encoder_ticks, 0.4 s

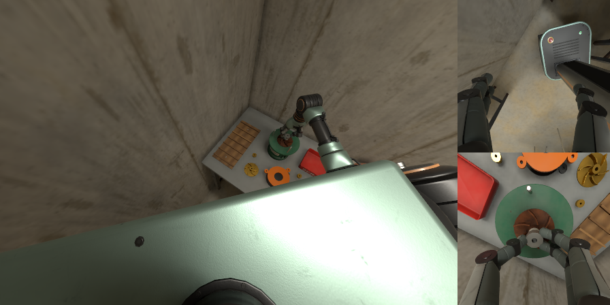R joints 9 30 87 29 -96 -79, 461 -421 177, 1 0 -100, 22 97 0, 17, tips 0 -18 145, 12 17 146, -12 15 146. L joints -58 10 116 6 -58 80, 70 274 54, 0 0 -100, -27 -96 0, 126, tips 0 75 146, 12 -74 147, -12 -74 147. Torso joints 907. Base. Camera 112 -16 867, 42 -10 -90, -23 -97 0
2150,2384,3034,2380,960,1152,17,0,-18,145,12,17,146,-12,15,146,1392,2163,3362,2120,1393,2954,126,0,75,146,12,-74,147,-12,-74,147,907,0,0,2048

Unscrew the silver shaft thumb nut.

2153,2383,3032,2381,956,539,2,0,-3,139,12,6,142,-12,3,141,1392,2164,3362,2120,1393,2954,126,0,75,145,12,-74,147,-12,-74,147,907,0,0,2048
